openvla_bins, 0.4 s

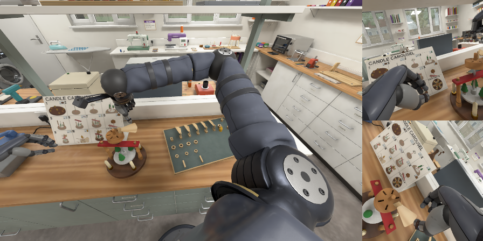R -228 -14 523, 7 70 71, -56 -56 61, 17, tips 15 25 125, 16 69 126, 6 44 74, -10 40 66, -21 39 60. L -534 112 504, 53 33 78, 0 92 -39, 5, tips 15 -37 125, 21 -57 126, 4 -57 126, -12 -57 122, -28 -60 109. Base. Head -41 43. Camera 638, 0 -73 -68

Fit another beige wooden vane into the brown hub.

167 136 163 124 87 90 44 128 128 128 128 128 128 128 128 128 128 128 128 128 128 128 128 128 128 128 128 128 14 128 128 128 128 128 128 128 128 128 128 128 128 128 128 128 128 128 128 128 128
